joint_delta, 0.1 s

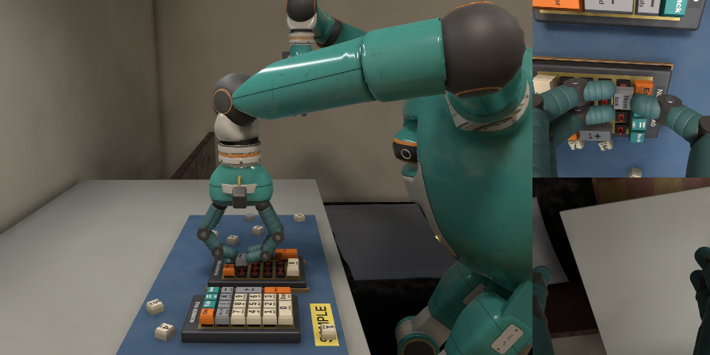R joints 125 69 -67 119 116 -98 -9, 392 -133 221, 0 0 -100, 0 100 0, 126, tips 0 -75 146, 12 74 147, -12 74 147. L joints 94 100 -77 108 -80 78 35, 449 420 54, -1 1 -100, 100 9 -1, 11, tips 0 16 130, 12 -12 131, -12 -12 131. Torso joints 403. Camera 337 1071 349, 11 -96 -25, -99 -12 -1

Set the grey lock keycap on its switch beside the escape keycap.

L493498498500496491506489t500497499i500503498m500503498
